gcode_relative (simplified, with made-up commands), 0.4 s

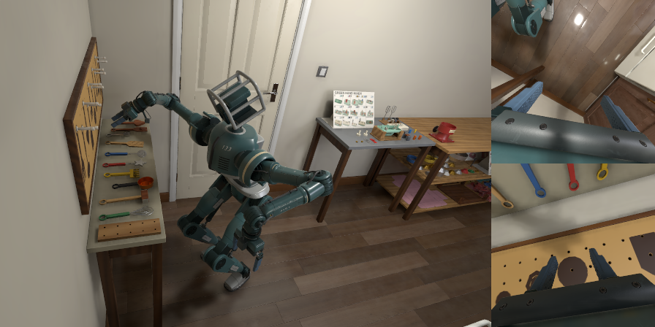R 450 -423 239, 75 -30 -59, 38 93 0, 60. L 317 471 57, 0 0 -100, 0 100 0, 110. Base. Camera 908 944 961, -61 -58 -54, -75 64 15

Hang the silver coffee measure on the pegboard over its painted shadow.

T1 G91 G1 X-12.8 Y-33.4 Z-17.6 A1.5 B3.8 C-0.4 S60.2
